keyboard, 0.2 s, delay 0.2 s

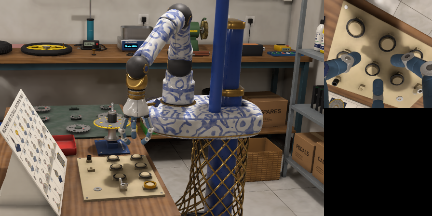R -68 586 1594, 0 100 1, 16 1 -99, 48, tips 0 -37 146, 26 15 146, -25 15 145. Base. Camera 689, 1 28 96, 100 -4 0

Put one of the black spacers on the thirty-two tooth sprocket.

> d13 f19 s27 q1 index 1 1 0 middle -1 0 1
